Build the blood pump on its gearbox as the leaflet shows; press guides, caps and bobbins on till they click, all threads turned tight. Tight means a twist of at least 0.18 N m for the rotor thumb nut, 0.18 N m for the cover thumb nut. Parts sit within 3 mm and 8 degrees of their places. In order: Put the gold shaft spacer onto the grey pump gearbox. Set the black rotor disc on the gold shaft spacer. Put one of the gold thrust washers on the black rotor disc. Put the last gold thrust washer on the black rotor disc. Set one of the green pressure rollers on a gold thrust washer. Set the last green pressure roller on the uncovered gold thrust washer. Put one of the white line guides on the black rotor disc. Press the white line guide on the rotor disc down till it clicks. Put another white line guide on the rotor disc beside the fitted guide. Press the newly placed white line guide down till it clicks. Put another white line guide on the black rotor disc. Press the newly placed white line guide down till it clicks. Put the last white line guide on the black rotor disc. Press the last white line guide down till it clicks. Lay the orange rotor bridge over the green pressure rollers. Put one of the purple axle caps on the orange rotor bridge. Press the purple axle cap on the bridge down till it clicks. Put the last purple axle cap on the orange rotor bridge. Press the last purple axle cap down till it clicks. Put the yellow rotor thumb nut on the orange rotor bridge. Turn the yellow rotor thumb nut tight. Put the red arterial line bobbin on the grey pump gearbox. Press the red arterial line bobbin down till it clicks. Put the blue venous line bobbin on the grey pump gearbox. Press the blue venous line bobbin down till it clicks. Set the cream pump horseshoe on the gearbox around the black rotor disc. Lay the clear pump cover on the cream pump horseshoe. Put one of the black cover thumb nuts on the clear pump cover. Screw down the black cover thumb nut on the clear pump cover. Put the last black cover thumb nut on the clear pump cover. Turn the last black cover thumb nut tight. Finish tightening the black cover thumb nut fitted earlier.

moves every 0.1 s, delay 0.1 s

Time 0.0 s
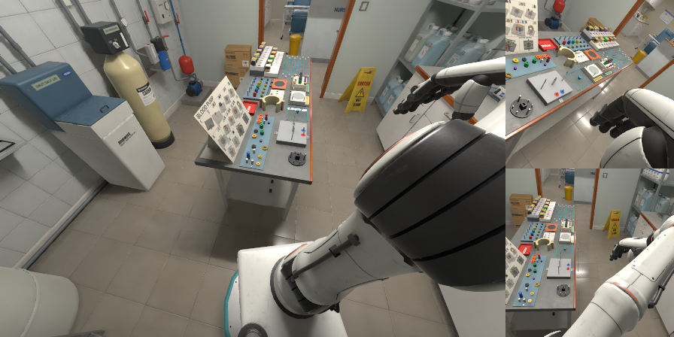C550 R619570346500600499489501599136t521485675i530648677m506649678r482650673l460647646e540529265

hold
B500498502
B501492506
R500500500 B502484511
B503476517
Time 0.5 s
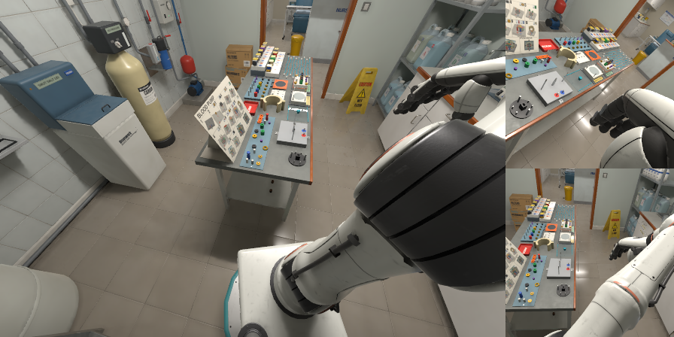C550 R619570346500600500489500599136t521484675i530648677m506649678r482650673l460647646e540529265

B505468523
B506461528
B507455533
B507450537
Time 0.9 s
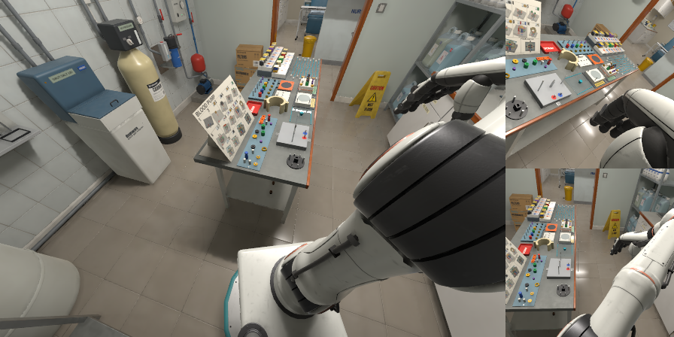C550 R619571346500600499489501599136t521484675i530648677m506649678r482650673l460647646e539529265

B509444542
B508437543
B509433547
B511433550
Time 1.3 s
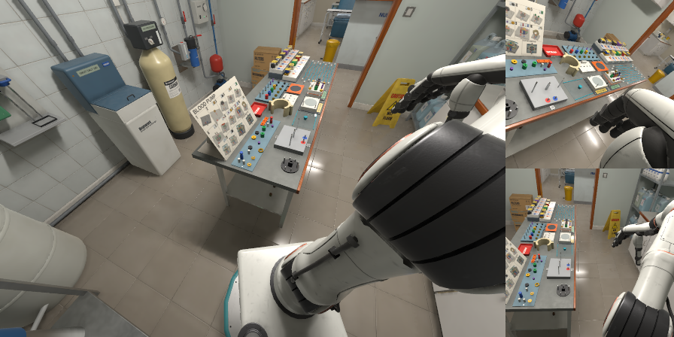C550 R617571348500600500489500599136t521484675i530648677m506649678r482650673l460647646e532530266

B512434550
B513434550
B513432552
B512432551
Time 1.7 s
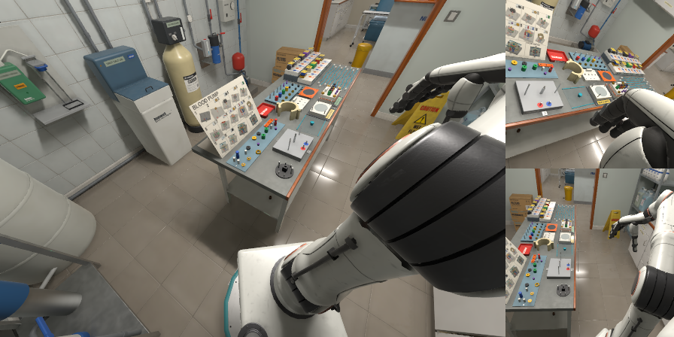C550 R616571348500600500489500599136t521484675i530649677m506649678r482650673l460647646e536530266

B511435549
B510439546
B510441544
B508445540
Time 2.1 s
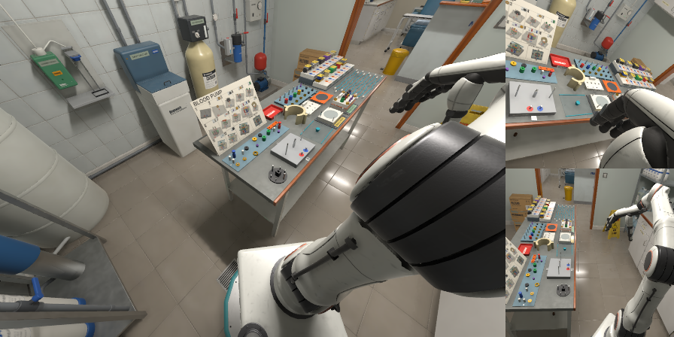C550 R616571348500600500489500599136t521484675i530648677m506649678r482650673l460647646e532530266

B507451536
B507457532
B507464527
B505471522
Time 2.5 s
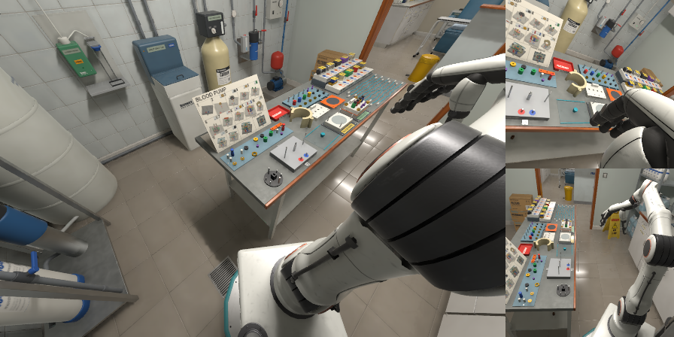C550 R618570346500600499489501599136t521484675i530649677m506649678r482650673l460647646e537529263

B502478517
B501486510
B500493505
B499495504
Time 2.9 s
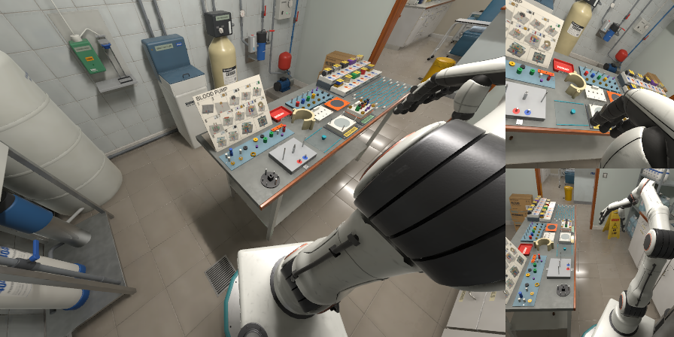C550 R619571346500600499489501599136t521484675i530648677m506649678r482650673l460647646e539529264

B499489508
B498480515
B498470522
B497461529
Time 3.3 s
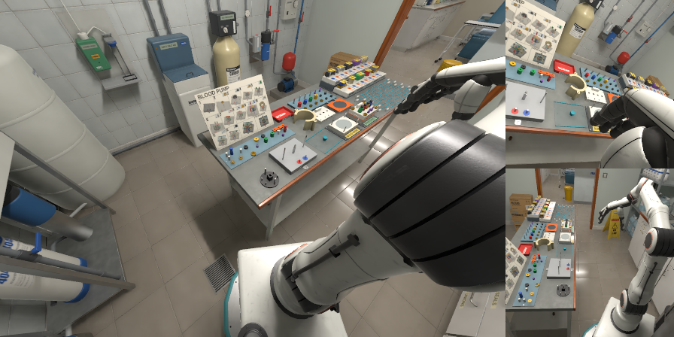C550 R619570346500600500489500599136t521484675i530648677m506649678r482650673l460647646e540529265

B497454534
B496448540
B496443543
B496438547
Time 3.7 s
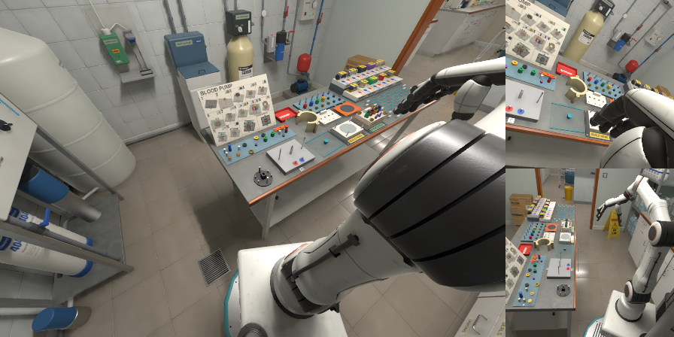C550 R619570346500600499489501599136t521484675i530648677m506649678r482650673l460647646e537529265

B497435550
B497432552
B496432551
B496434551
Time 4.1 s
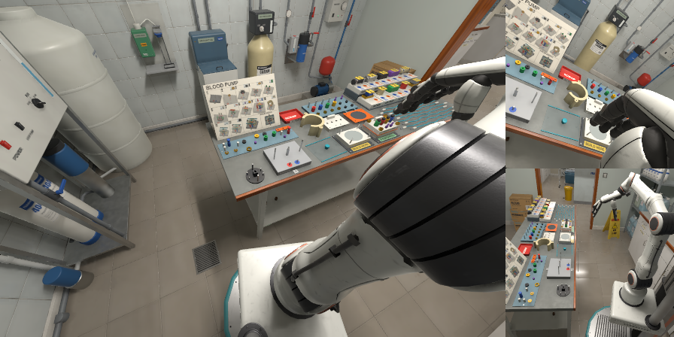C550 R619571346500600499489501599136t521484675i530648677m506649678r482650673l460647646e539529265

B496436549
B497439546
B497443543
B497449539
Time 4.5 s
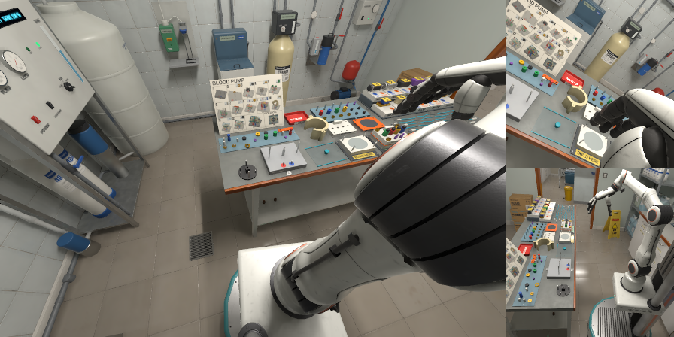C550 R619571346500600499489501599136t521484675i530648677m506649678r482650673l460647646e539529265

B497456535
B497463529
B497472521
B498481514
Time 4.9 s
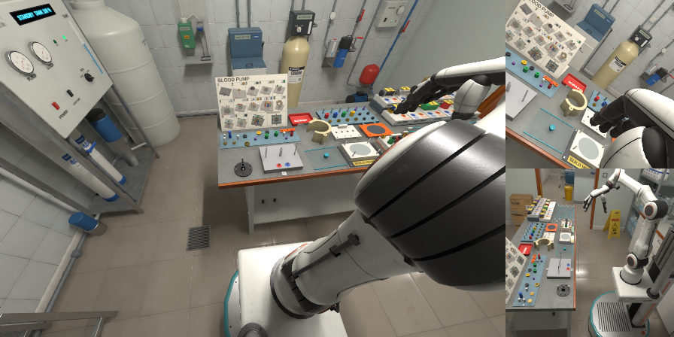C550 R619571346500600499489501599136t521484675i530648677m506649678r482650673l460647646e539529264

B499490508
hold
hold
hold
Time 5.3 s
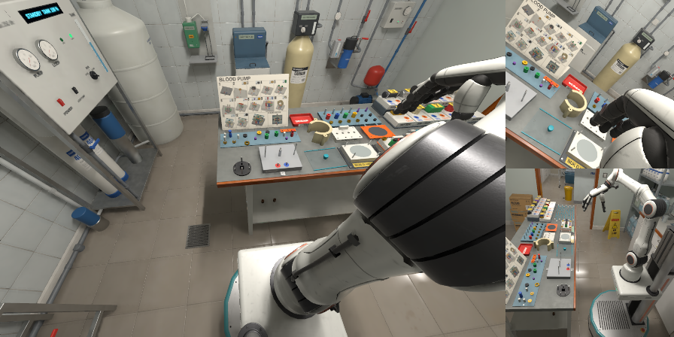C550 R619570346500600499489501599136t521484675i530648677m506649678r482650673l460647646e540529264

hold
hold
Ri499500500m500491500r500498500
Ri496500500m500463493r500472500l501489505
Ri493500499m501428466r501427480l505450508
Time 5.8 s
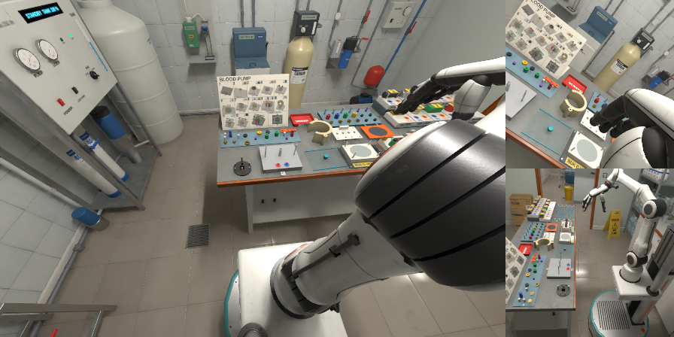C550 R619571346500600499489501599136t521484675i529649677m506644678r482648673l460647646e540529265

Ri493500499m503426436r503413438l510414480
Rm503454443r503441426l509423439
Rr502480445l506460437
Rm501497490r501499479l501495459
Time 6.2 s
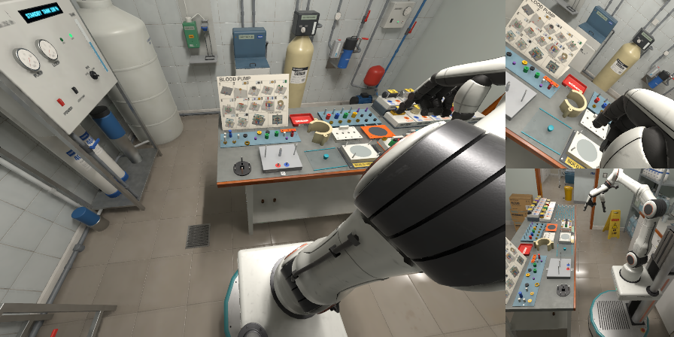C550 R619570346500600499489501599100t521484675i522648676m508563615r485557606l470554610e539529264

Rm500499492r501500493l500502491
Rl501500497
Rl501500497
Rl500500497
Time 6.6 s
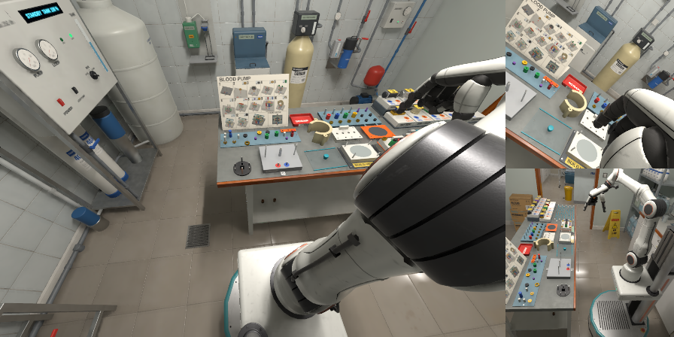C550 R619571346500600499489501599100t521484675i522648676m509562606r486557594l470554588e540529264

hold
Rl500501499
R497499501t500503501i500490502
R490500506500497500500t500509501i500484502
R481503513500494500500t500511501i500483501
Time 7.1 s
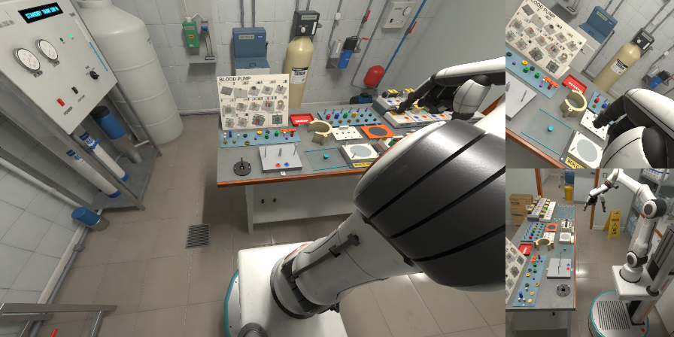C550 R618570346500600499489501599095t521486676i522643677m508561605r486557594l470555585e539529264

R471513520500492500500t500511500i500487500
R465521524500491500500t500512500i500488500
R463525526500490500500t500513500i500486500
R463525526501490500500t500513500i500487499
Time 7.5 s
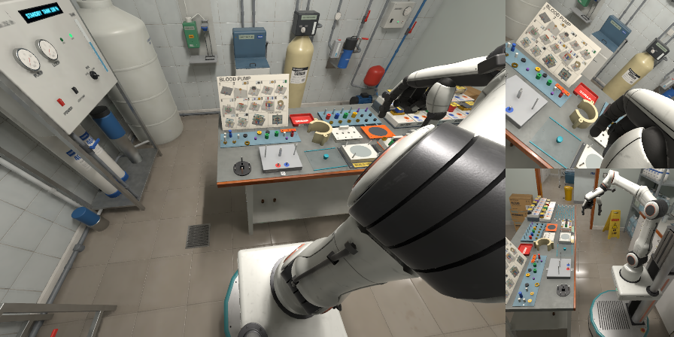C550 R605577356500600499476501597070t522501676i522624678m508561605r486557594l470555585e537529263

R463526526501490501500t500512500i500487492
R463525526501490501500t500512500i501488483
R463526526501490500500t500510498i502488481
R463526526501490500500t500510492i502490487
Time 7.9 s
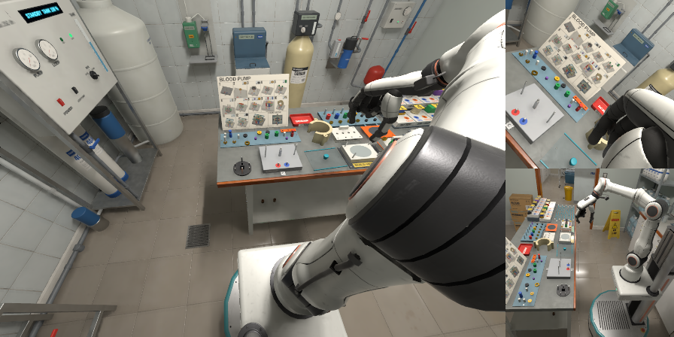C550 R589589367500600498461502592045t522517676i522605665m508561605r486557594l470555585e537529263

R464525526501490501500t501510484i501497495
R464525525502490501500t500508484i500497499
R463526526502490501500t501507486
R463526526501490501500
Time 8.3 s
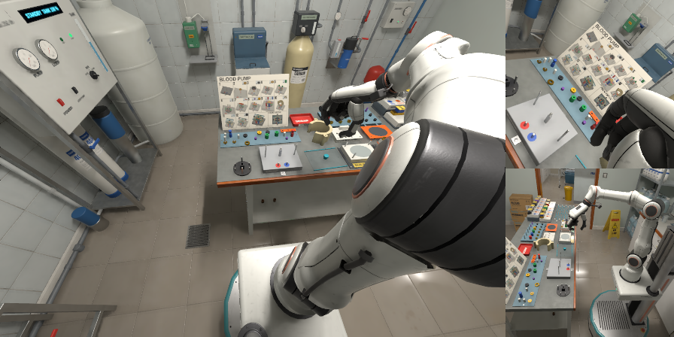C550 R573601379500600498447502585029t522529660i524598657m508561605r486557594l470555585e540529268

R464525526501490501500t501504496
R463525526502490500500
R463525526502490501500t500503500
R463526526501490501500t500503500
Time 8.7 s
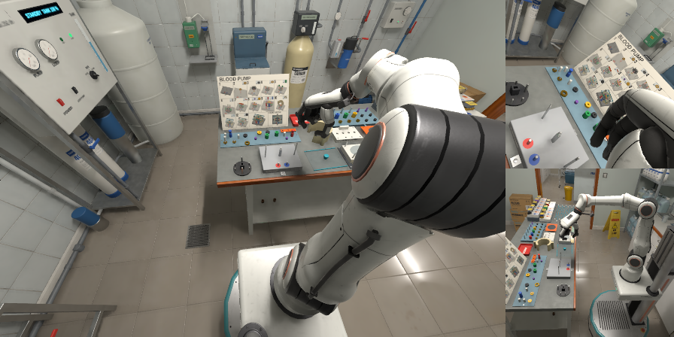C550 R556612390501600498435502576024t523534655i524597657m509561605r486557594l470555585e542530277

R464526526501490501500
R464525526502490501500
R464525526502490501500
R464525526502490501500
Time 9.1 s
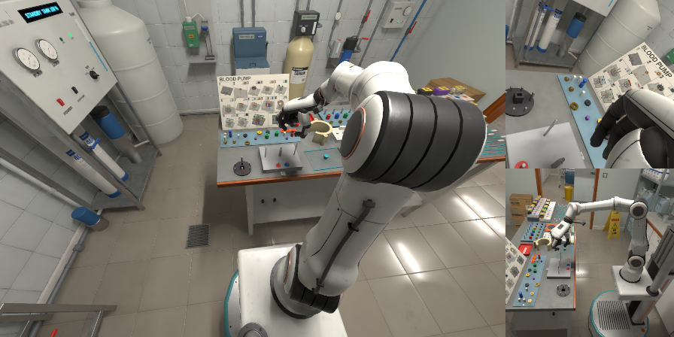C550 R542622401500600498425502566022t523536655i524597657m509561605r486557594l470555585e543533287

R463526527502490501500
R464525526501491501500
R464525525501491501500
R464525526502490501500
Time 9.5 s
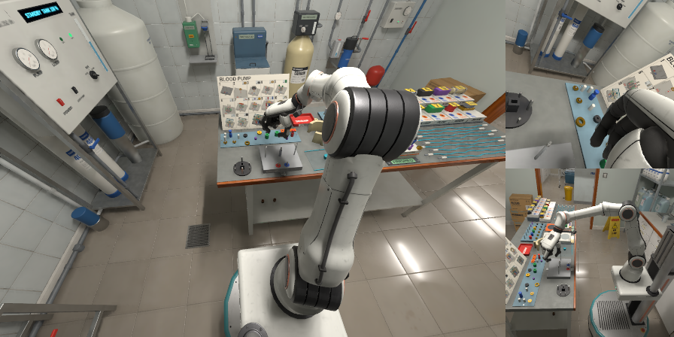C550 R524635413501600498415502552022t523536655i524597657m509561605r486557594l470555585e542540306

R463525527502490500500
R464524526502490501500
R463525526502490501500
R465525526501490501500
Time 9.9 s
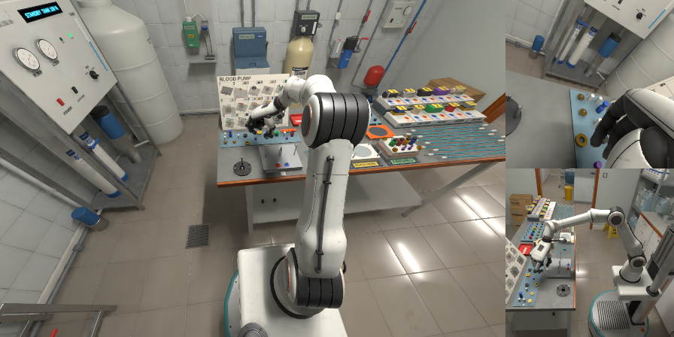C550 R507647425501600499407501538022t523536655i524597657m509561605r486557594l470555585e537551321

R468523523501491501500
R475521519502492501500
R484517512502495501500
R492514506
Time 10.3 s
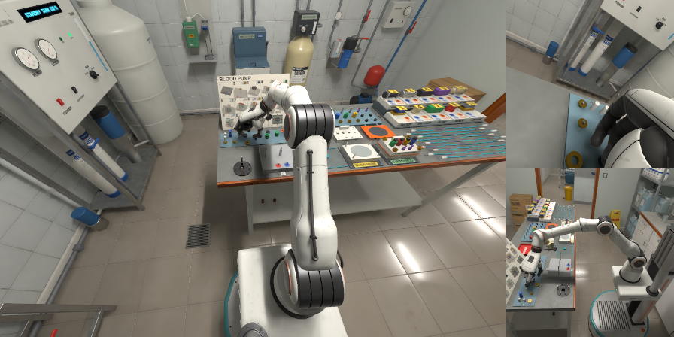C550 R495657434501600499403501525022t523536655i524597657m509561605r486557594l470555585e533564332

R498508502
hold
hold
hold
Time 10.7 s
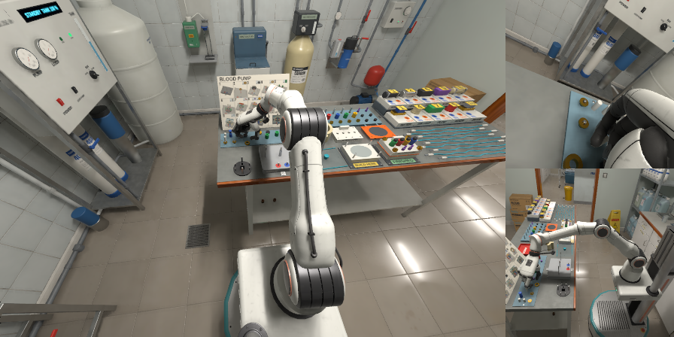C550 R493660435500600499403500525022t523536655i524597657m509561605r486557594l470555585e533565333

R501499500
hold
R501498499
hold
hold
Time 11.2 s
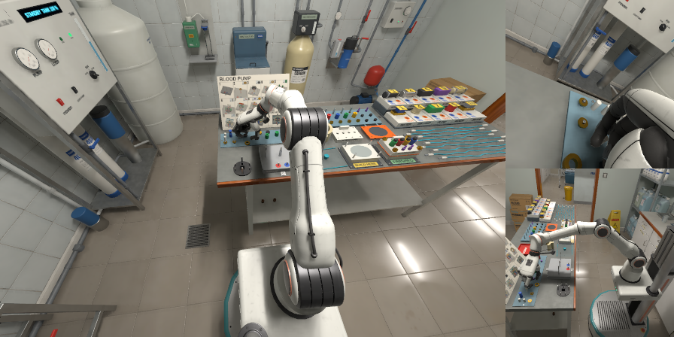C550 R493660435500600500403500525022t523536655i524597657m509561605r486557594l470555585e533564333

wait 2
R501501498
R501503496
R501504496
R501504496
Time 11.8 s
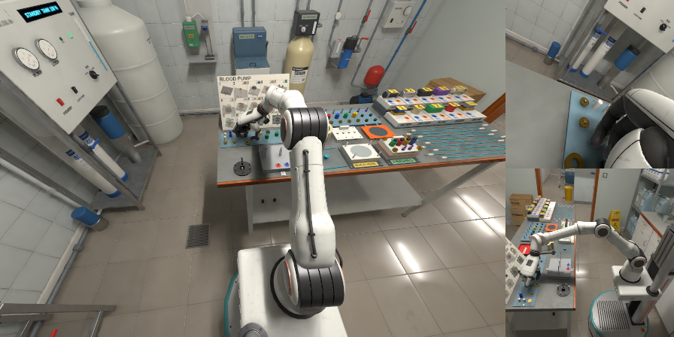C550 R494661435500600500403500525022t523536655i524597657m509561605r486557594l470555585e533564333

R500504496
R500503496500501500500
R500503496
R501504496
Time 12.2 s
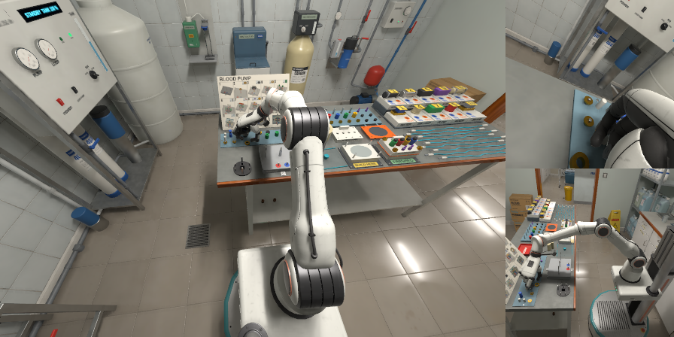C550 R494663433500600500403500526022t523536655i524597657m509561605r486557594l470555585e533563332

R501505497
R501504498
R500504499
R500505499
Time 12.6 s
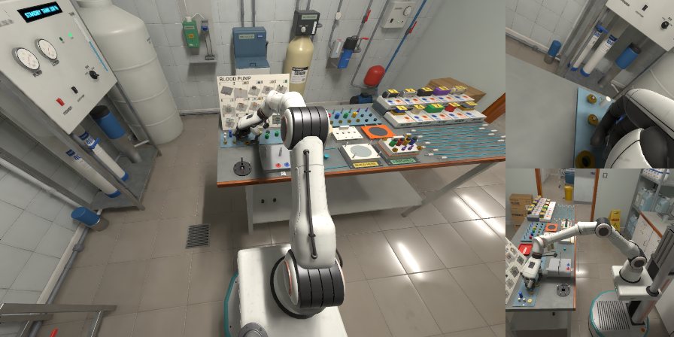C550 R494665432500600500403500526022t523536655i524597657m509561605r486557594l470555585e533563332

R500505499
R501505499
R501505499
R501499499
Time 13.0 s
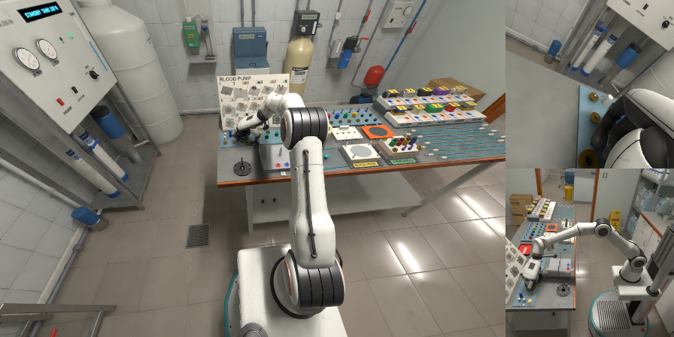C550 R493667433500600500403500526021t523536655i524597656m509561605r486557594l470555585e533564333

R501498499
hold
hold
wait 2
R501497498i500501500
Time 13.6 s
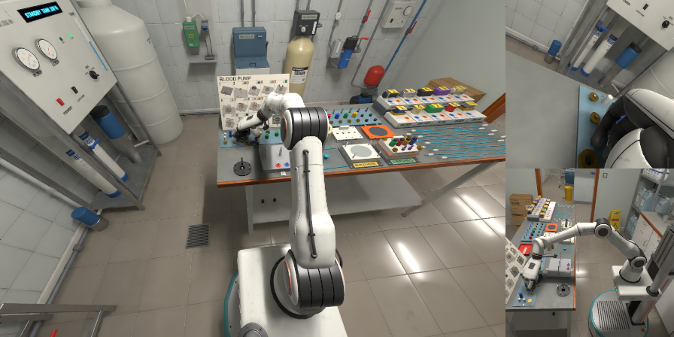C550 R493667433500600500403500526021t523536655i524597656m509561605r486557594l470555585e533564333

R501495498
R500495499500499500500
Ri500499500
Ri500499500
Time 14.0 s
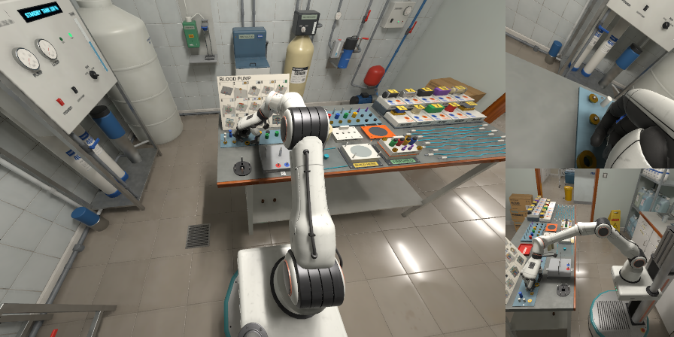C550 R493666432500600500403500525022t523537655i524598656m509561605r486557594l470555585e533564333

R501499499
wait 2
Rt501505500i500495500
hold
Ri501495500
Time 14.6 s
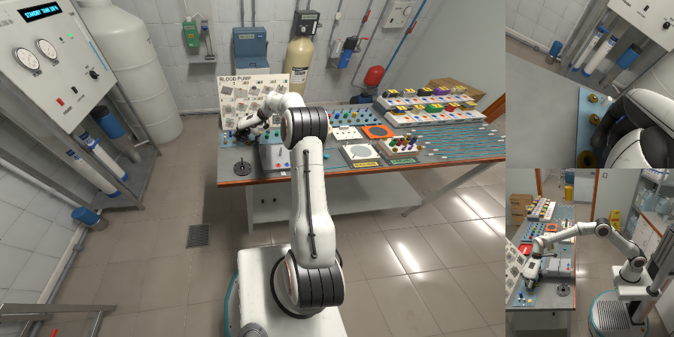C550 R494666432500600500403501525018t524539655i524595657m509561605r486557594l470555585e533564333

Ri501495500
Rt500501500i500495500
Rt500501500i500495500
Rt500503500i500495500
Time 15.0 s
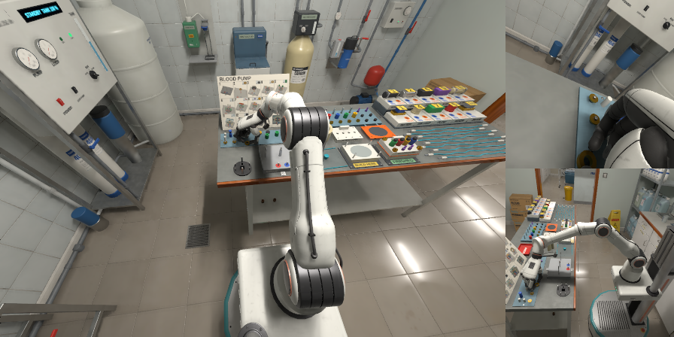C550 R494666432500600500403501525012t524542655i525589657m509561605r486557594l470555585e533564333

Rt500503500i501494500
Rt500504500i501494500
Rt500500499i500499499
Rt500503498i500497497m500501498r500501498l500500498
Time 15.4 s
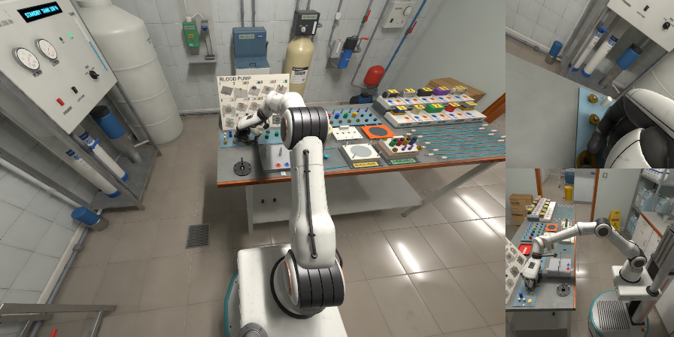C550 R494665432500600500403500525009t524543655i525586658m509561605r486557594l470555585e533564333

Rt501504498i501496497m500500495r500500496l501500496
Rr500500496l501501496
Rt501505498i501495498m500500495r500500496l501501496
Rm500500496r500500496l501501496
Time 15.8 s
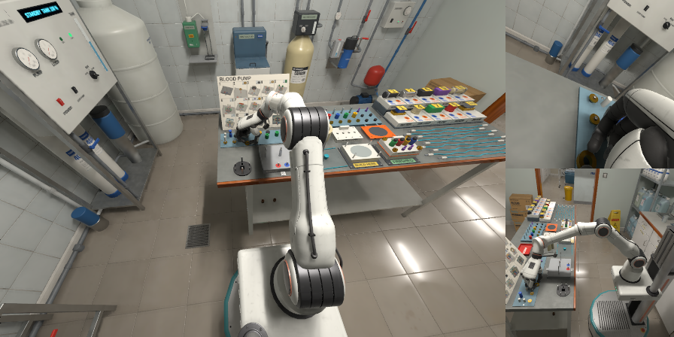C550 R494666432500600500403501525009t524543655i526586657m509561600r486557590l470556581e533564333

Rm500500496r500500496
Rm500500496r499501496l500501497
R502493498m500500496r499501496l500501497
R504481497m500500496r499501496l500501497
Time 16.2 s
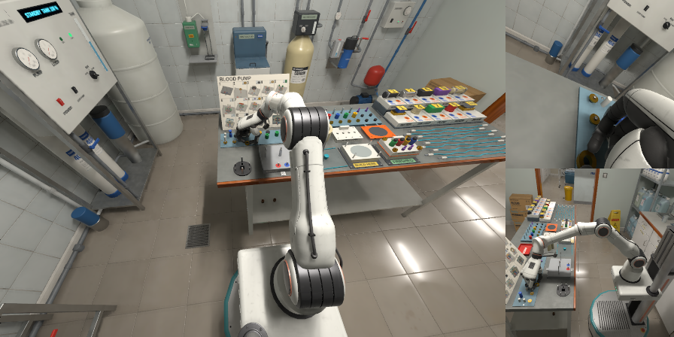C550 R494665432500600499403501525009t524543655i525586657m509562595r486557585l470557577e533564333

R512473491m500500496r500501496l500501497
R525473482500501500500
R534476475m500502498r500502498l500501498
R538480473
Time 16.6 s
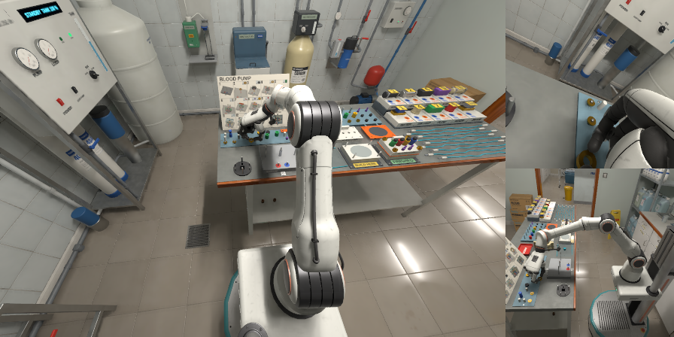C550 R503654426500600501403500526010t525543655i525586657m509562590r486559580l469559573e537554324

R539482472499501500500
R539482471m500501499r499502499
R539482471
R539482471498500499500
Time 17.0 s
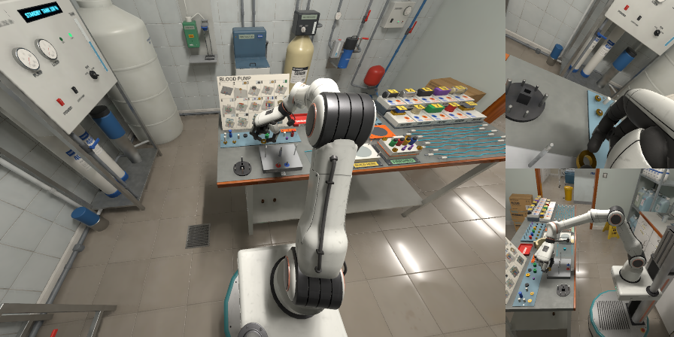C550 R520646414500600501404499527011t525543655i525586657m509564589r486561579l469559572e543545313

R537483473
R535485475499501499500
R527492481
R517501487
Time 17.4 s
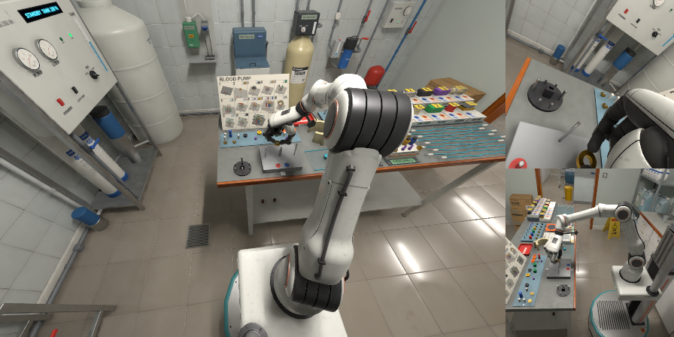C550 R533640404500600501404500529011t525543655i525586657m509564589r485561579l469559572e545540305

R509506493
hold
hold
hold
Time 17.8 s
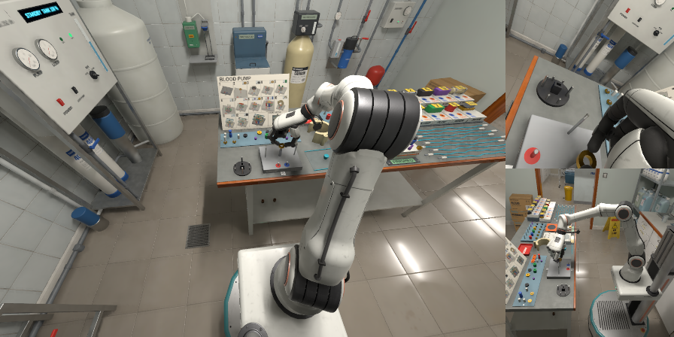C550 R537642402500600500404500528011t525543655i525586657m509564589r485561579l469559572e547540303

hold
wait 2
R499499498
hold
R500499499
